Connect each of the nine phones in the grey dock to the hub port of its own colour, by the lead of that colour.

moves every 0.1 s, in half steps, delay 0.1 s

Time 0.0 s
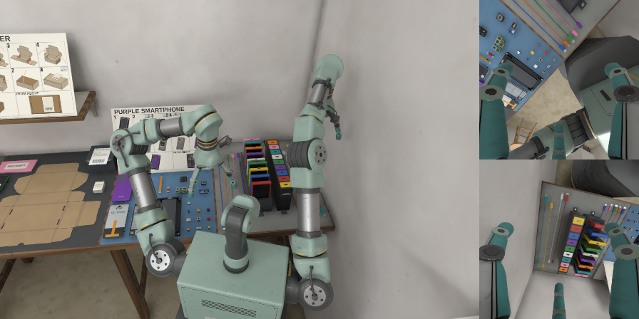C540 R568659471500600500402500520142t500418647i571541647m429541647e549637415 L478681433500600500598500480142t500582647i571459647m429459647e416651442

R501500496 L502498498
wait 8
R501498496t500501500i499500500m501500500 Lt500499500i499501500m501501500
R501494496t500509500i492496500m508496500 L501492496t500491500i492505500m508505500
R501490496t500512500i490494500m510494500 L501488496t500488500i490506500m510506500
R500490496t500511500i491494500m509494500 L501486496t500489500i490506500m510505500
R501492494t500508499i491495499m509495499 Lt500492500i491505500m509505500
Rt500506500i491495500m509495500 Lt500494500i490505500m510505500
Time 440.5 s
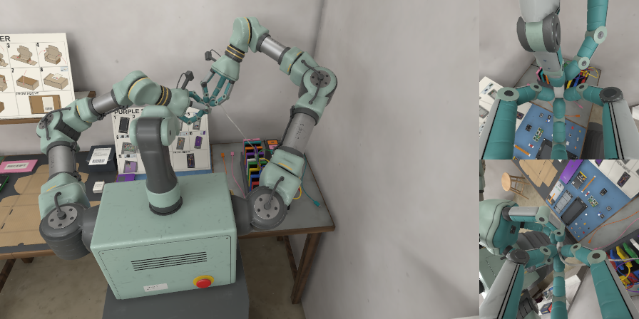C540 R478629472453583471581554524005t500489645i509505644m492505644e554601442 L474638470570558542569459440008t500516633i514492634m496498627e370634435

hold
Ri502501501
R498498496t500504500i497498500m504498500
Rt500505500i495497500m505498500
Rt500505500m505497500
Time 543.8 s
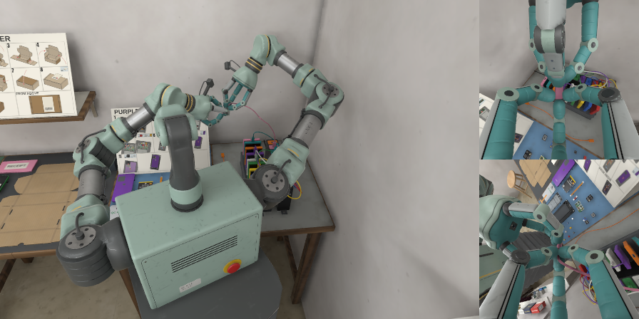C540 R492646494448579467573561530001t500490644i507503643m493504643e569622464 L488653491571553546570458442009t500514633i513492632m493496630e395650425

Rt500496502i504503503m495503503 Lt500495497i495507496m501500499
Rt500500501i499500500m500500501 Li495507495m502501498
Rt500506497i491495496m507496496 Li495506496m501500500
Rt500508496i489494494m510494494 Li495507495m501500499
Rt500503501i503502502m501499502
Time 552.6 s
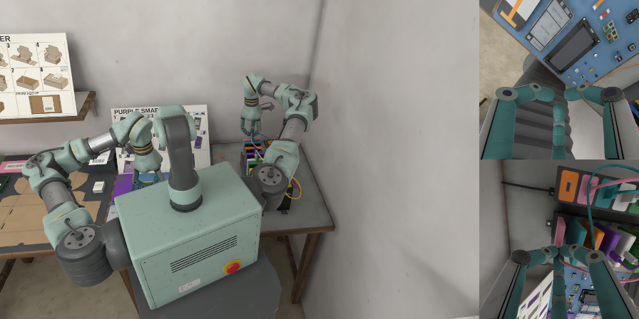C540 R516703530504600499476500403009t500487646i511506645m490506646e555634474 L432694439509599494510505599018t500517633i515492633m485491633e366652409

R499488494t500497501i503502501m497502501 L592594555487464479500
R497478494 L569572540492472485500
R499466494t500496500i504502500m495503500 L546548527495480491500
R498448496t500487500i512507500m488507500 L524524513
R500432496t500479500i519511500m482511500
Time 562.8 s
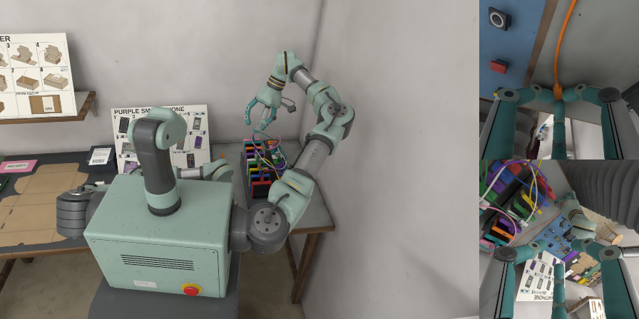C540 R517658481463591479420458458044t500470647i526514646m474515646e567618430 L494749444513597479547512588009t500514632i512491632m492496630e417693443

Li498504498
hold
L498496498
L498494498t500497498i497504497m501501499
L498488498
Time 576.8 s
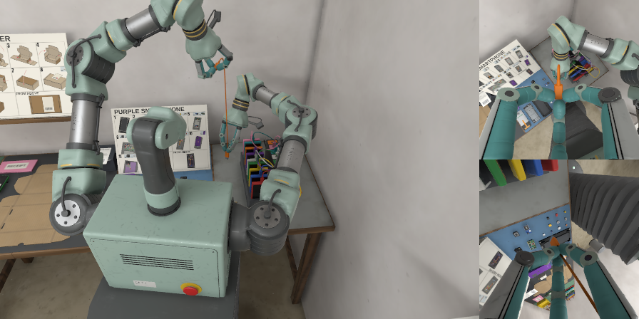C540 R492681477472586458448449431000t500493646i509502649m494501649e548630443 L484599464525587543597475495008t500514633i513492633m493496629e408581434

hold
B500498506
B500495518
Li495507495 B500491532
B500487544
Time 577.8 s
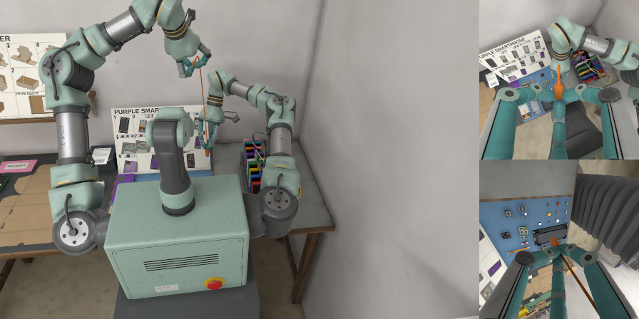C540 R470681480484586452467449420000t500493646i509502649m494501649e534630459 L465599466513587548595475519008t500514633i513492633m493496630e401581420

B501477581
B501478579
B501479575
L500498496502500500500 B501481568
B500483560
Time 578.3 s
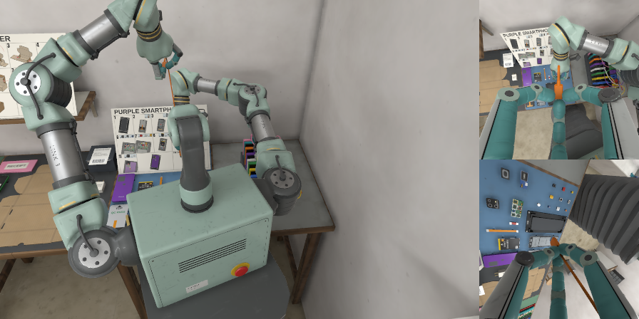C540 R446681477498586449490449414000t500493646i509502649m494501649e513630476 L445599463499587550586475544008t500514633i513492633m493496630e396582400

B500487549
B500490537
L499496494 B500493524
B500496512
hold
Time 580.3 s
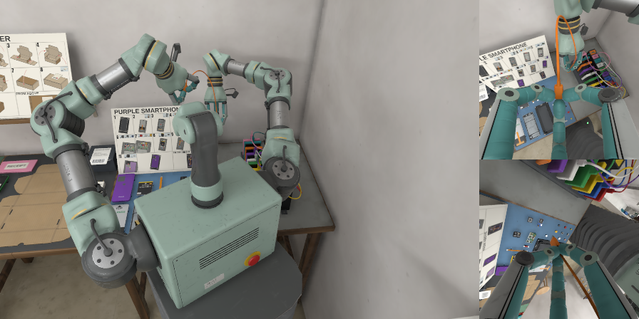C540 R483673504503590456504456410000t500493646i509502649m494501649e534621485 L459625477523577559593464511008t500514633i513492633m493496630e392608407

R630478574506500499500 L560568543513536494500
R630480572508500499500 L560568543513536494500
R632486570 L560570543513534494500
R631496566506498499500 L560570543513534494500
R633506564506498499500 L560570545513534494500
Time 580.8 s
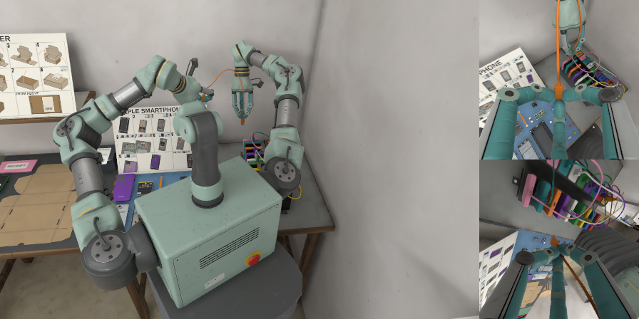C540 R508671520503591459503459409000t500493646i509502649m494501649e543617483 L471639486540571558591461486008t500514633i513492633m493496630e395624415

R631516560506498501500 L560570545513536494500
R626528553 L560570545513536494500
R614542542504500500500 L560568543513536494500
R592562529 L558564541511534495500
R568584516 L553558538511530495500e557568521
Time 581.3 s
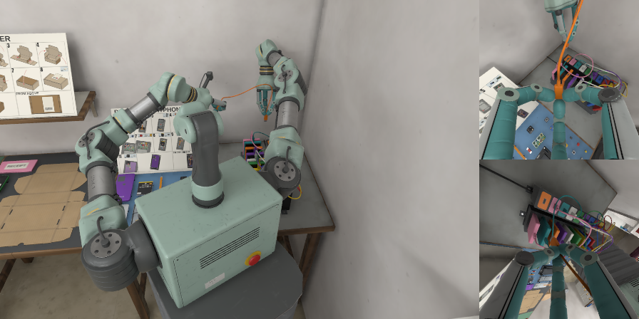C540 R532676532503592462504461408000t500493646i509502649m494501649e544620484 L484653495555565552583460461008t500514633i513492633m493496630e402640420

R547602502 L540544527510522497500e546548516
R530608496 L526528517506514497500e538538511
R517598492 L513512506e521518505
R507580491 L506504499e512510502
R501552492502500500500 Le506502501
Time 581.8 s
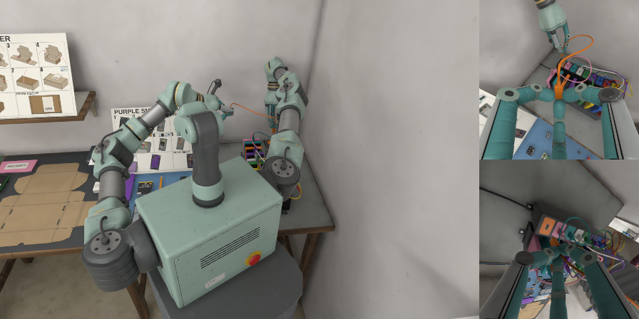C540 R540695534503592462504462408000t500493646i509502649m494501649e547632485 L490660501563562547577460450008t500514633i513492633m493496630e409649423

R499528492
hold
R499502492
hold
hold
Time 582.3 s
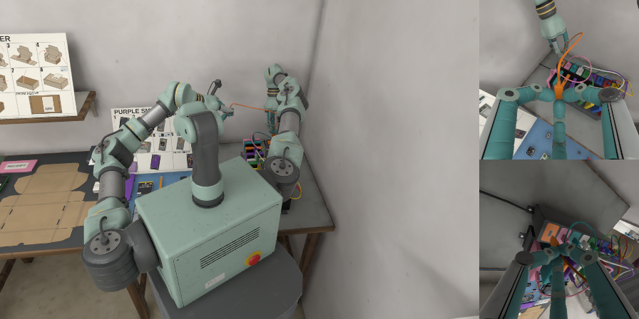C540 R540700534503593462504462407000t500493646i509502649m494501649e548636486 L490660501563562547577460450008t500514633i513492633m493496630e410649423

hold
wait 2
R499496490e494514503
R497494488
hold
hold
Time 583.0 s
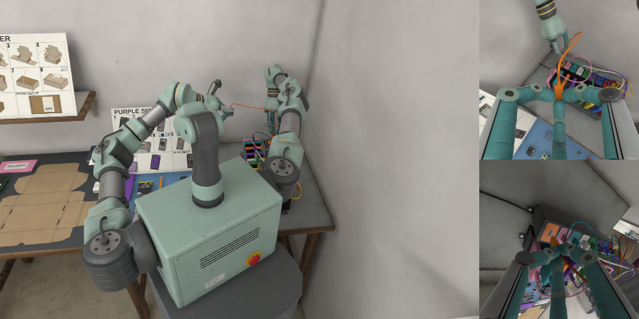C540 R540700534503593462504462408000t500493646i509502649m494501649e548637485 L490660501563562547577460450008t500514633i513492633m493496630e410649423

hold
hold
R501506492502498498500
R501516494504498498500
R501522492506498497500
R499522490506500497500
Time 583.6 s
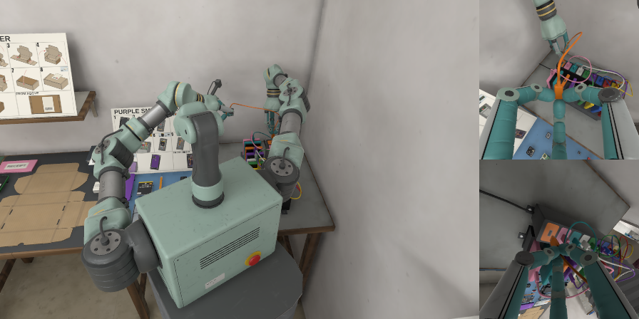C540 R540701533504593463504463407000t500493646i509502649m494501649e550637485 L490660501563562547577460450008t500514633i513492633m493496630e410649423

R497518490
R497514490
R499514492
R499514494
hold
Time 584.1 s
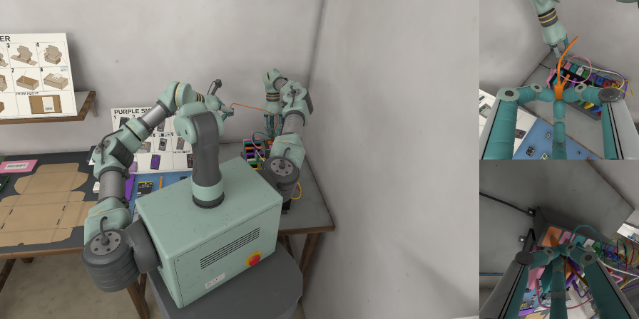C540 R540705533505594465504465406000t500493646i509502649m494501649e552638485 L490660500563562547577460450008t500514633i513492633m493496630e410649423

R501510496i483493490
hold
hold
hold
R502510500
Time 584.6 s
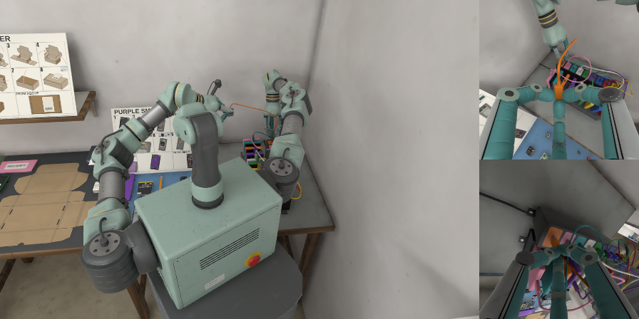C540 R540706533505594465504465406000t500494646i509503649m494502649e552639485 L490660500563562547577460450008t500514633i513492633m493496630e410649423

R504514501
R504520501
R504526500
R504526500
hold
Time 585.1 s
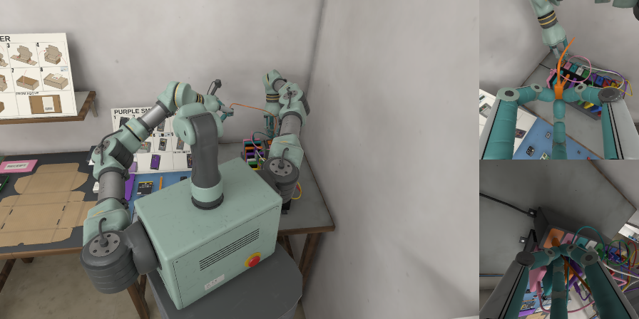C540 R540707534505594465504465406000t500494645i509503649m494502649e550640485 L490660500563562547577460450008t500514633i513492633m493496630e410649423

hold
hold
hold
R501514496
R501510494
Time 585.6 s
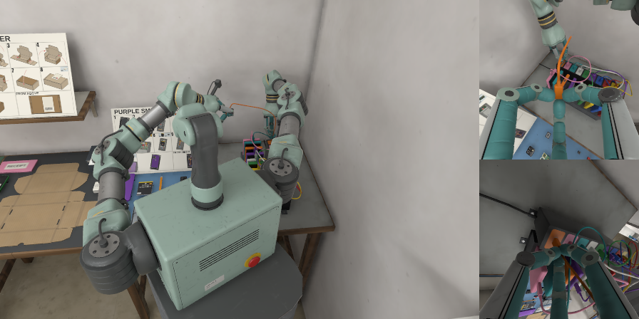C540 R540707534505594465504465406000t500495645i509504649m495503649e548641486 L490660500563562547577460449008t500514633i513492633m493496630e410649423

R499504492t500502498i488495492m511494492
R499498492t500494500i498501496m499501496
R499496492t500489502i505505498m491505498
Rt500488502i506505499m490506499
Ri507505500m490506500
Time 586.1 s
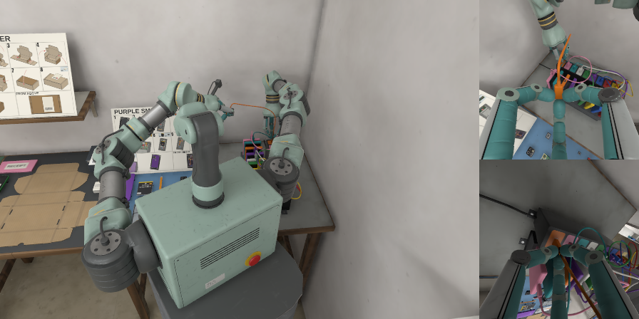C540 R540708534505593465504465407008t500487646i510506646m491505646e550640485 L491661501563562547577460450008t500514633i513492633m493496630e410649423

R497488490t500497500i504502500m495503500
R499480492m499501500
R500468496502500500500t500497500i503502500m498502500
R503444508508500499500
R502422520518498500500t500498500i501501500m499501500
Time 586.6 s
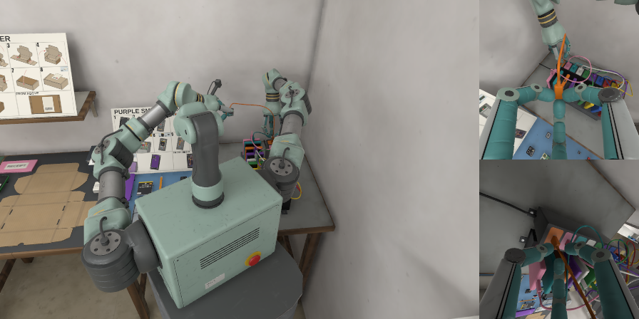C540 R540705534505594466504465406023t500481647i517510646m484510646e551639485 L490660500563562547577460450008t500514633i513492633m493496630e410649423

R500402528527494503500
R494390529533486506500
R475386507532468514500 L497494494502502500500
R455388481527448521500 L495494493502502498500
R436392454520428528500 L491490491503500496500
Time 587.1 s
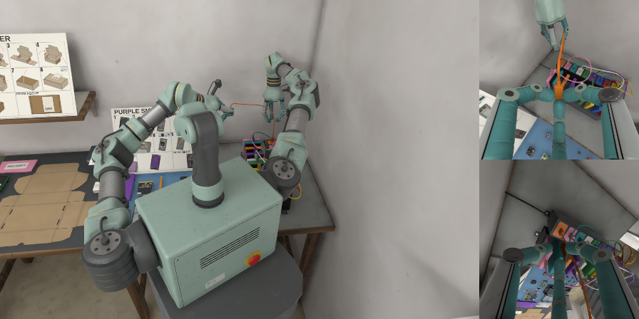C540 R538687539504598483514482403025t500480647i517510646m483510646e557628482 L490660500563562547576461449008t500514633i513492633m493496630e410649423

R424394437514416531500 L489488489503500494500
R416394426512410533500 L486484488505500493500
R414394424512408533500 L484482486507500493500
R416394424512408533500 L484482486507500493500
R416394424510408533500 L484482486507500493500
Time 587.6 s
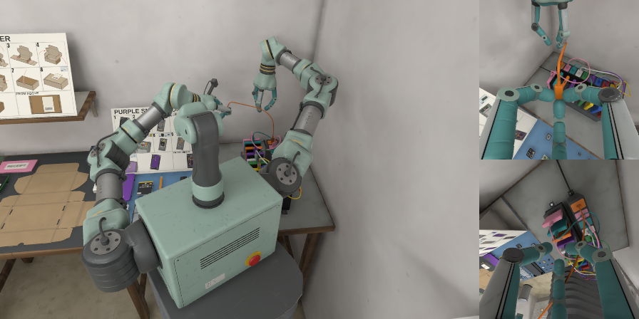C540 R523667528490599491566500425025t500480647i517510646m483510646e568620475 L488658499566558549575459448008t500514633i513492633m493496630e407650422

R416394424510408533500 L486484486505500493500
R416396424510408533500 L486486488503500494500
R414396426510408533500 L489490491503500496500
R414396426510406533500
R414396426510406533500
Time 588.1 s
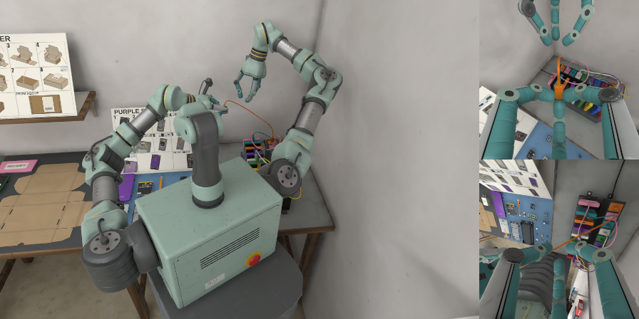C540 R506647514475596487595522477024t500480647i517510646m483510646e568613473 L486656498568553551573458447008t500514633i513492633m493496630e403653420

R416398428512408533500
R423416433510416531500
R434442444509428527500
R457490461506448519500
R479530478503468512500
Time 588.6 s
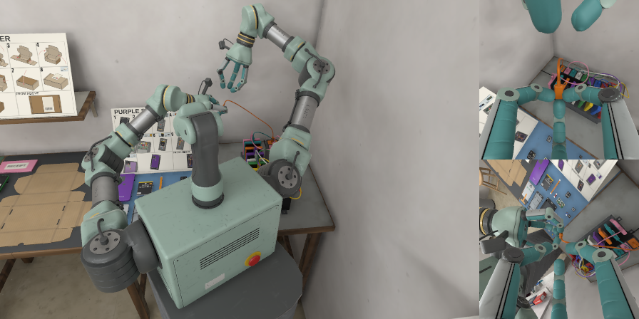C540 R491631502466591477586540532024t500480647i517510646m483510646e561606473 L485655497568553551573458446008t500514633i513492633m493496630e402653420

R495554491
R504554498
R504536498
R501518496
hold
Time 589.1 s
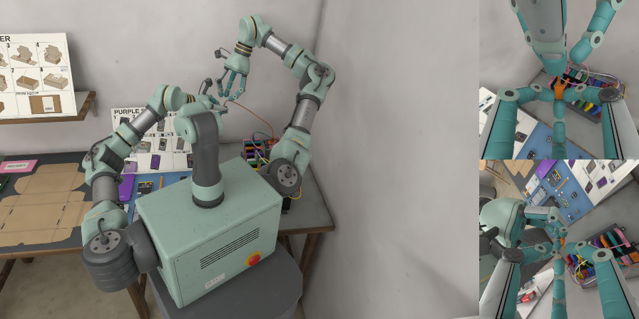C540 R490639501465590474581543541024t500480647i517510646m483510646e562611475 L486656498568553551573458446008t500514633i513492633m493496630e403653420

hold
hold
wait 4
R500498498
R500498500
hold
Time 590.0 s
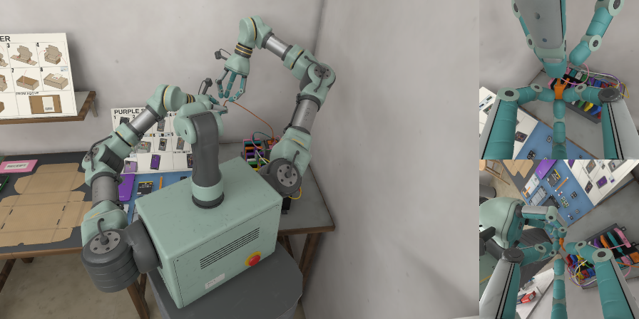C540 R490640501465590474581543541024t500480647i517510646m483510646e563611475 L486655498568553551573458446008t500514633i513492633m493496630e402653420

hold
hold
hold
R497504494t500504500i497498500m503498500
R495512491500502500500t500505500m504497500
R490526487t500505500i496498500
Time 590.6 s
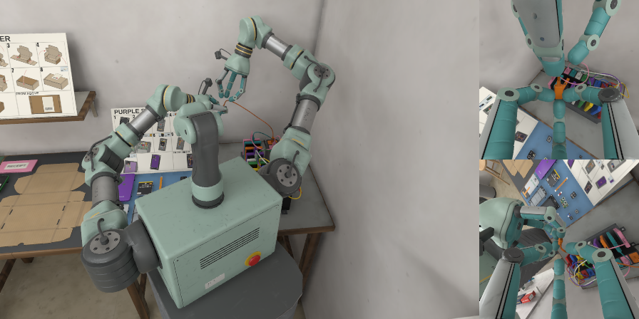C540 R490640501465590474581543541023t500480647i517510646m483510647e562611475 L486655498568553551573458446008t500514633i513492633m493496630e402653420

R488534485500504500500t500502499i497498499m503498499
R488536487t500505498i493496497m507496497
R491530489t500501499i499499499m502499499
R495518491500502500500t500504499i496498498m505498498
R497508492t500506498i494496497m506496497 Lm500500499
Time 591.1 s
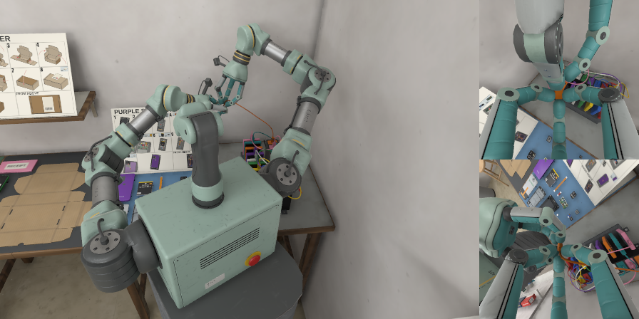C540 R489646500465590475582543539009t500487645i510506645m490506645e564615476 L486655498568553551573458446008t500514633i513492633m493496630e402653420

Rt500506497i493496496m508496496
Rt500499502i502501503m498501503 Li493507494m501501498
Rt500500503i505503503m495503503
Li495506496m499499500
Rt500504501 Li494507495m500499500
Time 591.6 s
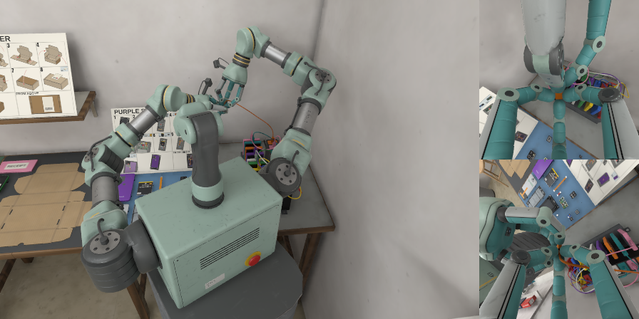C540 R488648499465590475582543539006t500489646i510506646m491505646e564616476 L486655497568553551573458446008t500514633i513492633m493496629e402653420

Rt500505500
Rt500506500i501501500 Lt500496497i495506496
Rt500502499i498499499m503499499 Lt500496498i496505497m499500501
Rt500505497i493496497m508496497
Rt500505496i491495496m509495496 Lt500496497i496506496m500500501
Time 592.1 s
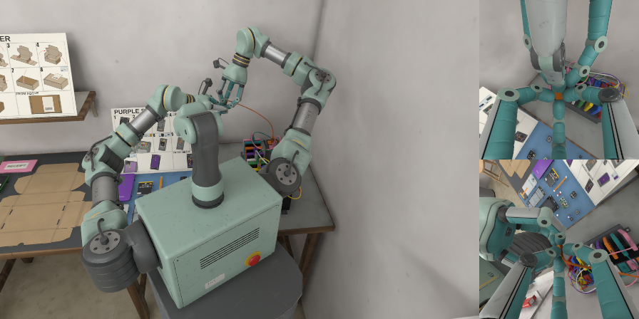C540 R488648499465590475582543539007t500495647i513507646m488507647e564616476 L486656498568553551573458446008t500514633i512492633m493496629e403653420

Rt500505497i493496497 Lt500495496i495507495m501501499
hold
Rt500505497i494497497m506496497
Rt500506497i493496496m507495496
Rt500507496i492495495m508495495
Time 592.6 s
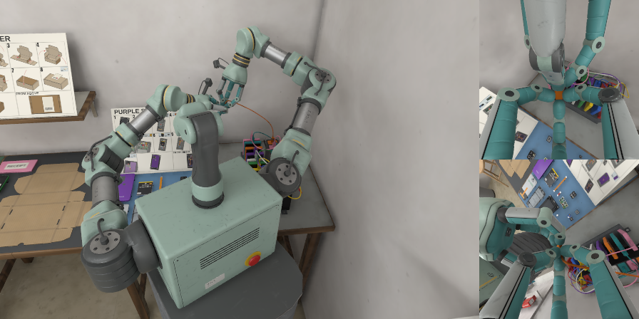C540 R488648499465590475582543539000t500496646i509505645m492505645e564616476 L486655497568553551573458446008t500514633i512492633m493496629e402653420

Rt500506497i493496496m507496496
Rt500505498i494497497m505497497
hold
Lt500495497i496506496
Lt500498499i498503499
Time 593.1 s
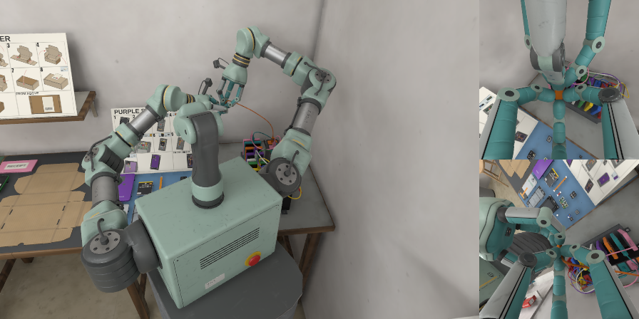C540 R488648499465590475582543539000t500496646i510505645m493505645e564616476 L486655497568553551573458446008t500514633i512492633m493496629e402653420

Lt500501500i501500500m499500500
Lt500502500i502499500m498499500
Lt500504500i503498500m497498500
Lt500505500i504497500m496497500
Lt500503500i502499500m495497501
Lm494497503
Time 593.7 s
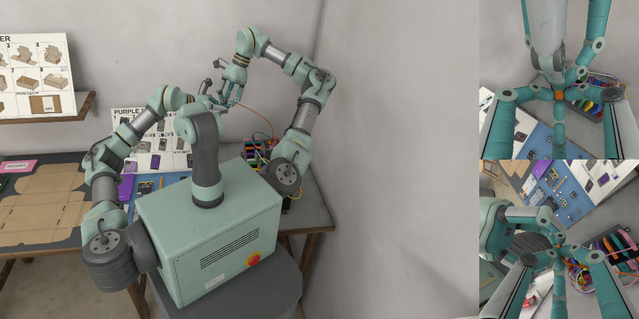C540 R488648499465590475582543539000t500496646i509505645m492505645e564616476 L486655498568553551573458446015t500518633i515490633m491495629e402653420

Lm495497503
Li501500500
hold
Lm499499501
hold
R502490498
R506480501
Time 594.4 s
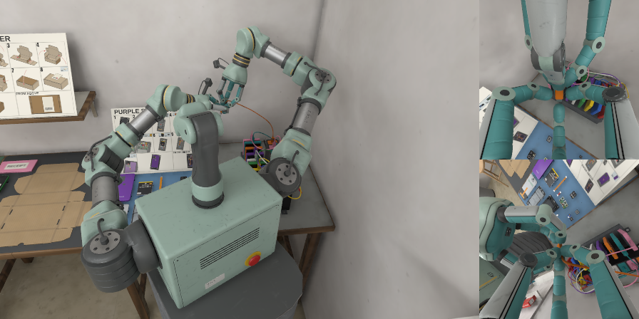C540 R488648499465590475582543539000t500496646i509505645m492505645e564616476 L486655498568553551573458446022t500519633i517490633m484491633e402653420

R513468506500506498500 L497498494500498500500
R521458509500512496500 L495498491498496498500
R528466513497530492500 L483504474490486499500
R534486512494550487500 L466510456482474500500
R536508512492570483500e529504488 L447518434472458502500
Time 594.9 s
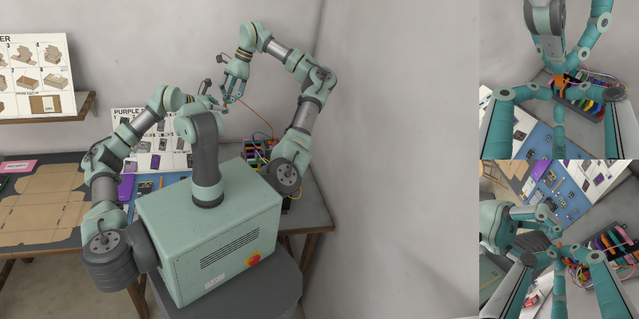C540 R491643501465591476584542534000t500496646i509505645m492505645e564614475 L485656497567553551574457448022t500519633i517490633m484491633e402653419

R537526509490584481500e535512488 L433524416464448501500
R535534510489590479500 L424528407458440499500
R535538510489594479500 L419532401454436500500
R535540510489594477500t500505497i493496496m506495496 L419534401454434500500e450468470
R536540512489596477500t500506497i492495496m507495496e514510496 L417532402452432502500e456466473
